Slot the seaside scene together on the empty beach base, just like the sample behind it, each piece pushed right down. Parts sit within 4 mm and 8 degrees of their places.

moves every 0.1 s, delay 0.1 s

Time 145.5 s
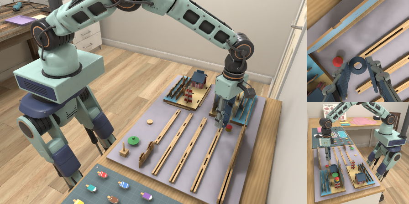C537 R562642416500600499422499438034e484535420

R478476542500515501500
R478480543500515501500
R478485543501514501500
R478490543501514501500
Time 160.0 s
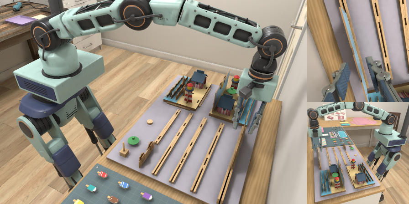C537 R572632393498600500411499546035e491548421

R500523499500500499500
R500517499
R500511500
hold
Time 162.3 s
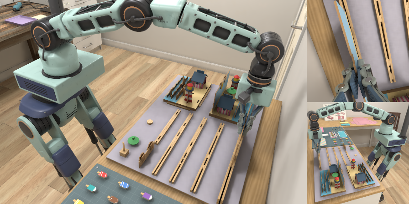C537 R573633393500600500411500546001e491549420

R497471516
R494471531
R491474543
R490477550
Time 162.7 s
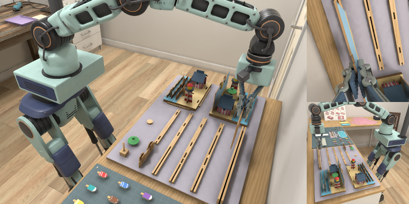C537 R571620403500600500411500546001e488539424

R489481551
R489481552
R490481551
R490482551
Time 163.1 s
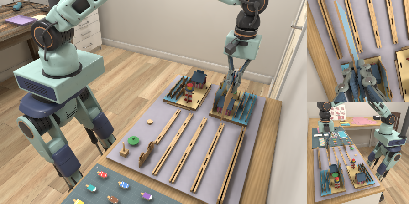C537 R567612425500600499411500546001e482525434

R489486552
R489491552
R489499551
R489510551
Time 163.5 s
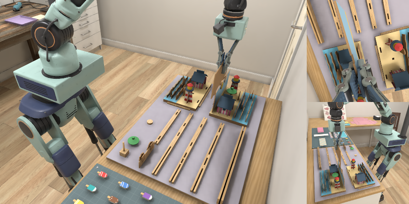C537 R562607447500600499411500546001e477517443

R490519548
R491526543
R492531537
R494534529
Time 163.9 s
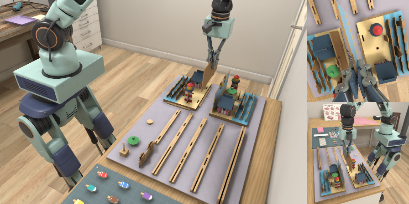C537 R558616467500600499411500546001e477515451

R496534520
R497533511
R498529505
R500523501
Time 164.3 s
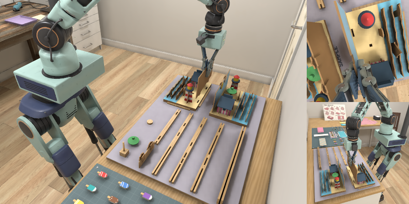C537 R556630475499600499411500546001e481519455

R500515500
R500509500
R500505500
hold
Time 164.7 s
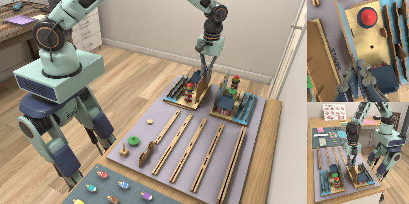C537 R556637475500600499411500546001e483522455

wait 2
R500500500
R500501500
R500503500
R499505499500501501500
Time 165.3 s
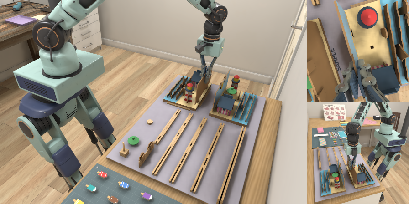C537 R556637475500600499411500546001e484523456

R499505499
R500505500500500500500
R500506500
R500506500
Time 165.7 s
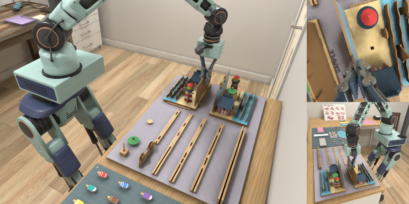C537 R556639475499600500411499546001e484524455

R500504500
hold
R500501500
hold
hold
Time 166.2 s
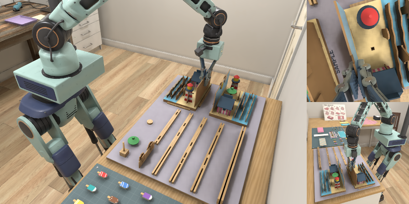C537 R556640475499600499411500546001e485524456

R500501500500500500517
hold
hold
hold
hold
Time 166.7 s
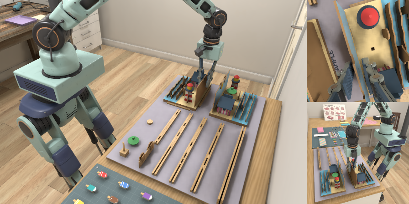C537 R556641475499600499411499546023e485524456

hold
R500495500
R500483500
R499471499e489487502
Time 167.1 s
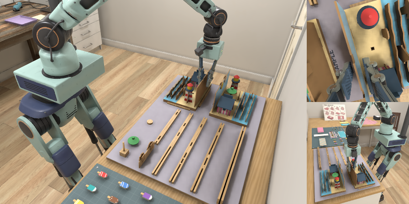C537 R556639475499600499411499546023e485524456

R496464495
R491464487
R482470474
R475480464
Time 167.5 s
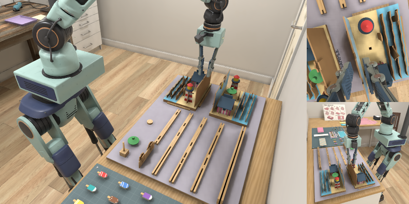C537 R553624471500600499411500546023e478517455

R471490459
R470499457
R470505457
R470508456
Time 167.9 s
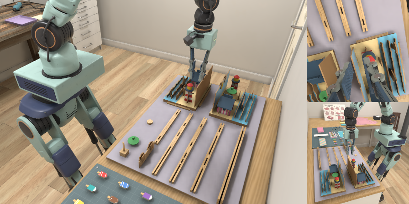C537 R541621453500600500411500546023e467507447

R470510457
R470512457
R470513456
R469514456
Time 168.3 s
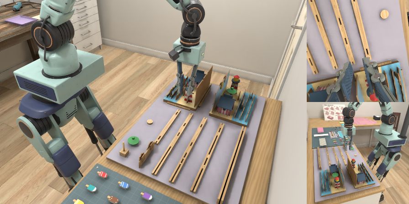C537 R528626434499600500411499546023e459503440

R469514456
R470515457
R470515457
R470516458
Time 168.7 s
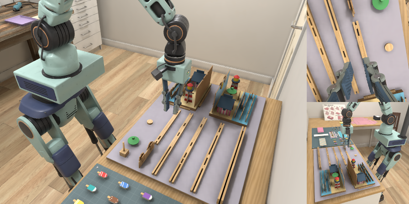C537 R514632415499600500411499546023e454501433

R471517458
R473518461499500500500
R477519467
R483521476
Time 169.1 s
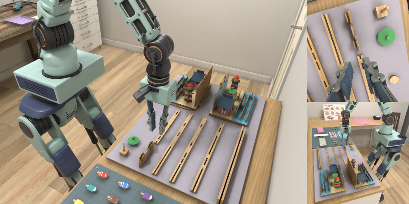C537 R502640398499600500411499546023e451503424

R490522485
R495521492
R498515497
R500510500
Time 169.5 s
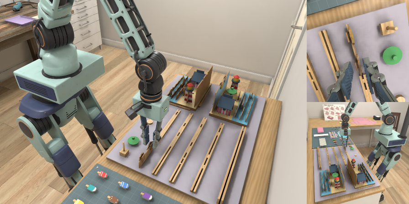C537 R498649392499600500411499546023e453507418

hold
hold
R500500500
hold
R500500500500500500477
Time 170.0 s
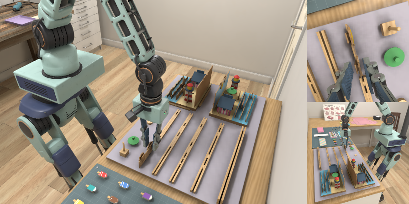C537 R498651393499600500411499546023e455508417

hold
hold
hold
hold
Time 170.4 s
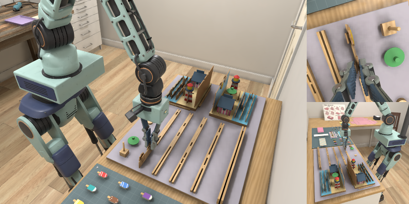C537 R498651393499600500411499546009e455508417

hold
hold
hold
R500498500
R500492500
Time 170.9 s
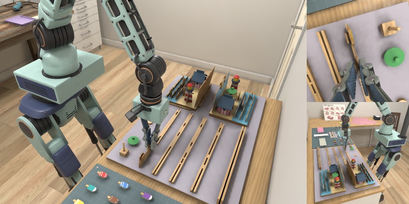C537 R498651393499600500411499546009e455508417

R501487501
R502484503
R506483508
R512483516
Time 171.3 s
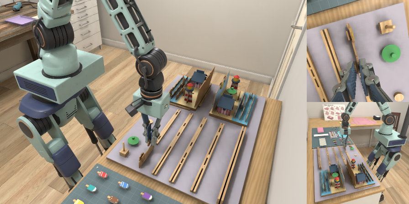C537 R498645393499600500411500546009e452506419

R518483525
R524483533
R528484538500500499500
R529484542
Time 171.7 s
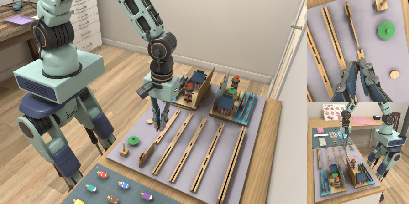C537 R507637405499600499411500546009e452503426

R530484542
R530484542
R530485542e511501520
R530486542
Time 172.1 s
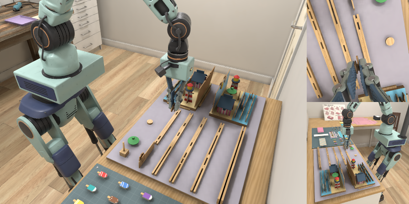C537 R520630423500600499411500546009e455502434

R530487542
R530488541500500499500
R531489542
R530491542
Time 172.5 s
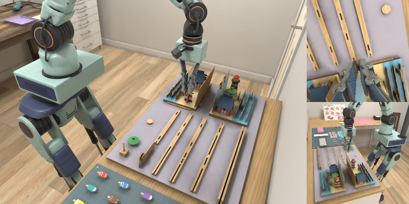C537 R534624441500600498411501546009e461503442

R530494542
R529498541
R527501537500500499500
R523502531
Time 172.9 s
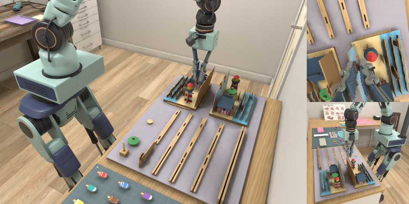C537 R546622459500600498411501546009e469509449

R517503523
R510505514
R505505507
R502504502
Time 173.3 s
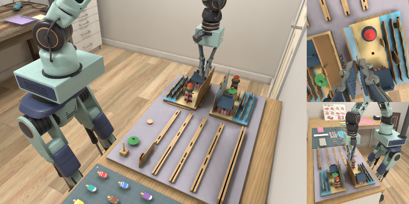C537 R553624468501600498411502546009e475514453

R500503500
hold
hold
hold
R501500499
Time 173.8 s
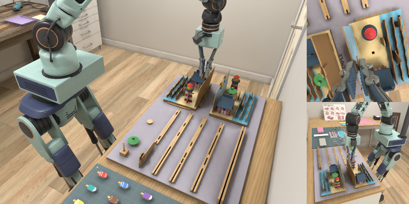C537 R553625468501600498411502546009e476514453

R503500498501499502500
R504501498502499503500
R505501498502500504500
R504500498502500504500
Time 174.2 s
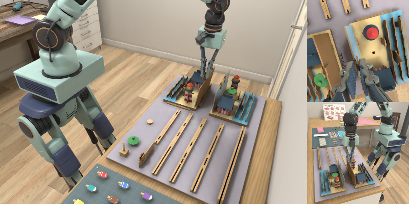C537 R554625467498600500411498546009e478516452

R505500498502500504500
R505501497502500504500
hold
R501503499
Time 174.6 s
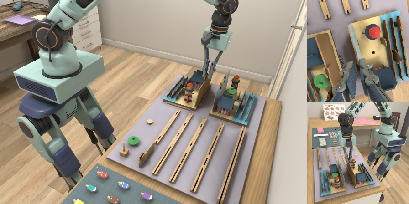C537 R556625466492600503411492546009e482521451

R499503501
R498503501
R498502501
hold
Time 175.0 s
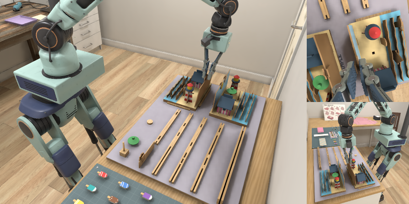C537 R556627467492600503411492546009e482521451

R499502500
R500503500
R499502501499500499500
R497501502499500498500
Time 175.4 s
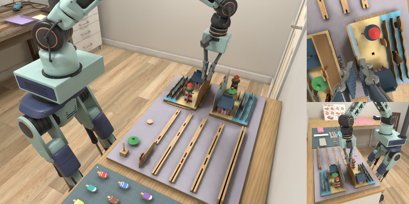C537 R556628467493600503411492546009e482521451

R495500502498500496500
R495500502498500496500
R495500503498500496500
R495500503498500497500
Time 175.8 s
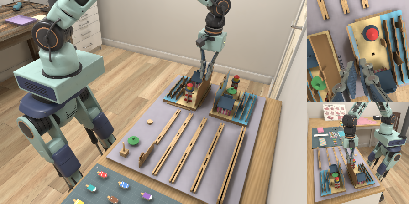C537 R554628468498600500411498546009e479518452

R495500502498500497500
R498502500
R500504499501500498500
R500504499508500496500
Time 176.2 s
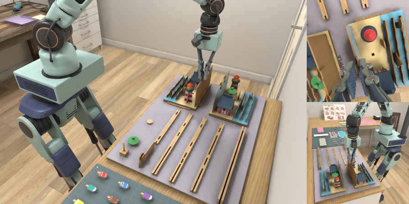C537 R552628468502600498411503546009e477515454

R499501498514500493500
R499499496517500492500
R499500497515500492500
R500501499509500495500
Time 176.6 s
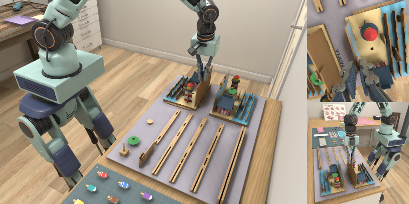C537 R552629467512598517411502546009e473512444

R500502500
R500503500
R499502498
R499501498
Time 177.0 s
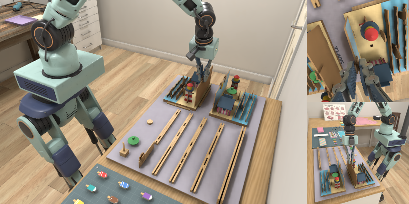C537 R552630467515596522411503546009e471512439

R500502500498500501500
R500503502493500505500
R501503503487500508500
R501503503485500508500
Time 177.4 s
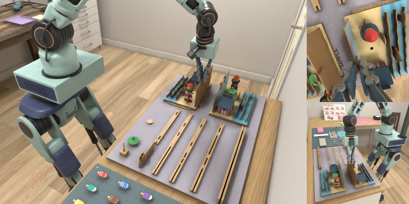C537 R552631467510598516411501546009e473512442

R501504502485500507500
R501504501490500504500
R501503500
R500502500500500501500
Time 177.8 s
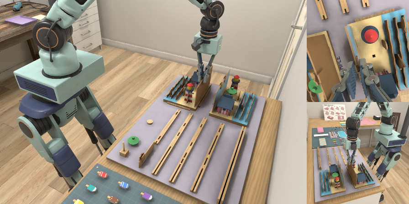C537 R552632468501600498411502546009e478516454

R500501500
hold
R500501500
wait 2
R500501500501500500514
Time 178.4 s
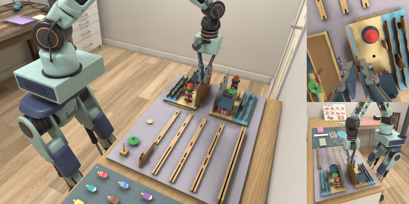C537 R553632468501600498411501546009e478517454

hold
hold
hold
hold
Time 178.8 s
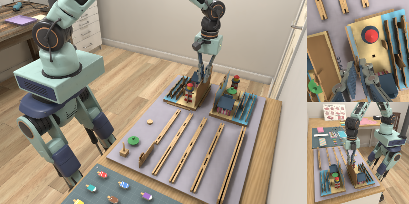C537 R553632468501600499411501546009e478517453

hold
R500499500500500500500
hold
R500495499
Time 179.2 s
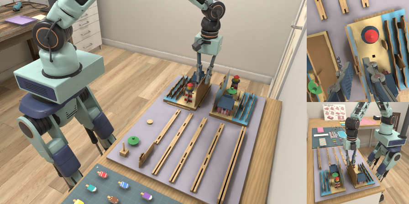C537 R553632468500600499411501546023e478517453

R498485497
R495476492
R488475484
R482480474
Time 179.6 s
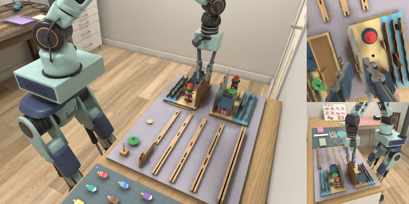C537 R552626466501600499411501546023e475514452

R476488465
R473495460
R471501458
R470504457500500501500
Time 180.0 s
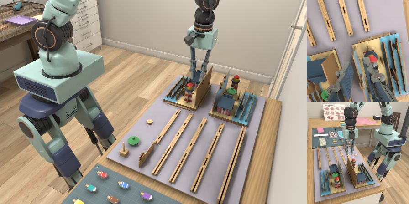C537 R542620452501600499411501546023e466506446

R470506456
R471507456
R470509456
R470510456
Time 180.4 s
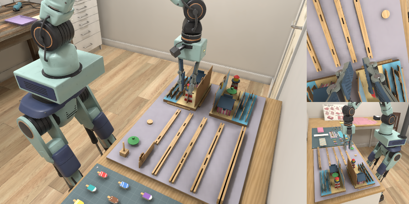C537 R529622434500600499411501546023e457502440

R470510456
R470510456
R470511456
R471512457
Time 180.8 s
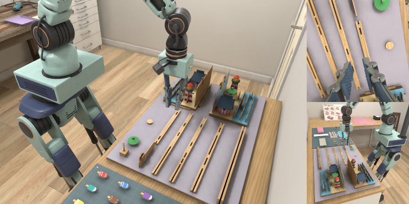C537 R515627415500600500411500546023e451500433

R470513457
R470515456
R471517457
R473520461e501508480
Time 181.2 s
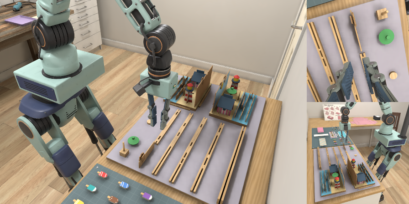C537 R502633396500600500411500546023e447501425

R477524467e504511480
R483526475
R490525485
R495522493
